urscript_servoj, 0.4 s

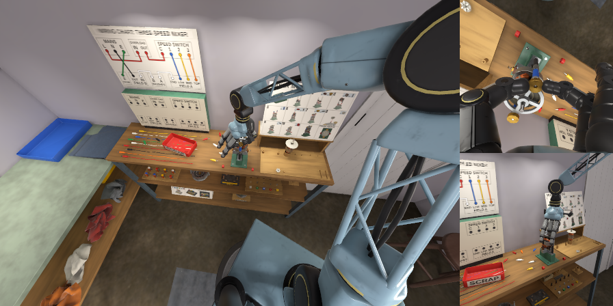R joints -20 27 37 109 -22 51 -74, 463 458 187, 0 0 -100, -78 62 0, 18, tips 0 -23 157, 30 104 172, 0 18 159, -30 105 171. Torso joints 530. Camera 14 242 805, 50 31 -81, 53 -85 0
servoj([-0.3428, 0.4786, 0.6533, 1.9063, -0.3774, 0.8827, -1.2860])
rq_move(225)
set_thumb([0.000, -0.023, 0.157])
set_index([0.030, 0.104, 0.172])
set_middle([0.000, 0.018, 0.159])
set_ring([-0.030, 0.105, 0.171])
set_torso([0.530])

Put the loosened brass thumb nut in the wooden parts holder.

servoj([-0.2570, 0.5049, 0.7660, 1.9051, -0.4371, 0.9081, -1.6804])
rq_move(229)
set_thumb([0.000, -0.022, 0.157])
set_index([0.030, 0.106, 0.171])
set_middle([0.000, 0.017, 0.159])
